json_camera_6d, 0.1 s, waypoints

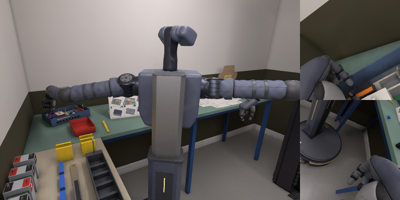R 631 122 1127, 12 94 31, -99 12 1, 18, tips 15 24 124, 15 70 125, 7 44 73, -10 40 66, -21 39 60. L -738 80 1303, -5 91 41, 77 30 -56, 12, tips 15 -29 125, 15 -67 125, 7 -44 64, -10 -42 57, -22 -41 52. Base. Camera 547, 1 -95 -31
{"right": {"position": [0.631, 0.122, 1.127], "rotation": [0.024, 0.314, -0.949, -0.993, 0.118, 0.014], "gripper": 0.018, "thumb": [0.015, 0.024, 0.124], "index": [0.015, 0.070, 0.125], "middle": [0.007, 0.044, 0.073], "ring": [-0.010, 0.040, 0.066], "little": [-0.021, 0.039, 0.060]}, "left": {"position": [-0.738, 0.080, 1.303], "rotation": [0.637, -0.285, 0.716, 0.769, 0.301, -0.564], "gripper": 0.012, "thumb": [0.015, -0.029, 0.125], "index": [0.015, -0.067, 0.125], "middle": [0.007, -0.044, 0.064], "ring": [-0.010, -0.042, 0.057], "little": [-0.022, -0.041, 0.052]}, "base": [0.000, 0.000, 0.000]}

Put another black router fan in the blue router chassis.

{"right": {"position": [0.632, 0.123, 1.127], "rotation": [0.017, 0.325, -0.946, -0.993, 0.117, 0.022], "gripper": 0.018, "thumb": [0.016, 0.024, 0.124], "index": [0.015, 0.069, 0.125], "middle": [0.007, 0.044, 0.073], "ring": [-0.010, 0.040, 0.066], "little": [-0.022, 0.039, 0.059]}, "left": {"position": [-0.738, 0.059, 1.295], "rotation": [0.641, -0.285, 0.713, 0.767, 0.289, -0.573], "gripper": 0.012, "thumb": [0.015, -0.028, 0.125], "index": [0.015, -0.066, 0.125], "middle": [0.007, -0.043, 0.071], "ring": [-0.010, -0.040, 0.063], "little": [-0.021, -0.040, 0.056]}, "base": [0.000, 0.000, 0.000]}
